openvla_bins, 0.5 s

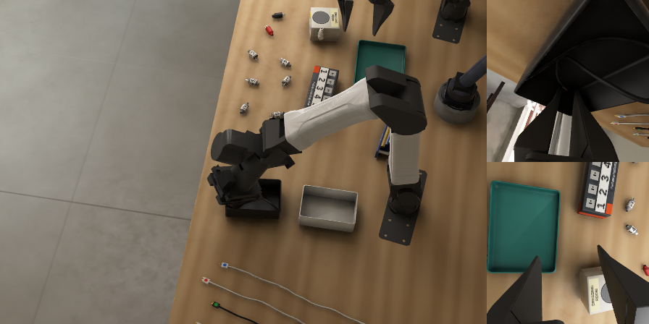R 279 -318 1935, -24 83 51, -95 -8 -31, 75. L -16 87 1757, -48 58 66, 40 81 -42, 19. Camera 1556, 2 -54 -84

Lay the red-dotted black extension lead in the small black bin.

128 128 128 128 128 128 255 124 106 93 127 118 134 63
